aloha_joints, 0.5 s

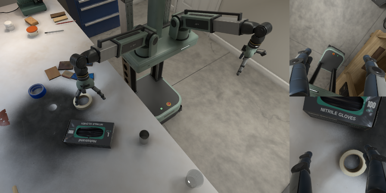R joints 75 105 105 12 -96 40, 240 -684 1000, 24 -10 -97, -39 -92 0, 126, tips 0 -75 146, 12 74 147, -12 74 147. L joints 0 112 153 0 -112 118, 580 170 1073, 0 0 -100, 47 -88 0, 126, tips 0 75 145, 12 -74 147, -12 -74 147. Torso joints 590. Camera 873 -781 1848, -46 35 -82, 58 81 2
[0.001, 1.961, 0.153, -0.001, -1.962, 2.057, 1.00, 0.000, 0.075, 0.145, 0.012, -0.074, 0.147, -0.012, -0.074, 0.147, 1.307, 1.836, 0.105, 0.205, -1.669, 0.705, 1.00, 0.000, -0.075, 0.146, 0.012, 0.074, 0.147, -0.012, 0.074, 0.147, 0.590]

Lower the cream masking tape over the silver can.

[0.001, 1.961, 0.153, -0.001, -1.961, 2.057, 1.00, 0.000, 0.075, 0.145, 0.012, -0.074, 0.147, -0.012, -0.074, 0.147, 1.372, 1.773, 0.147, 0.009, -1.769, 0.696, 1.00, 0.000, -0.075, 0.146, 0.012, 0.074, 0.147, -0.012, 0.074, 0.147, 0.590]
